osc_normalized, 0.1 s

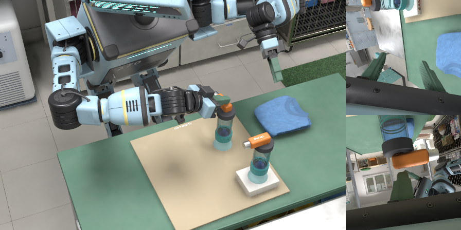R 525 98 223, -6 91 -41, -100 -7 -2, 0. L 538 282 249, 76 -10 -65, -56 40 -72, 68. Base. Camera 1535 -617 1446, -61 32 -73, 46 89 1

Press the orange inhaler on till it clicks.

[-0.004, 0.004, -0.017, 0.000, 0.000, 0.000, 1.00, 0.000, 0.000, 0.000, 0.000, 0.000, 0.000, -0.24, 0.000, 0.000, 0.000]
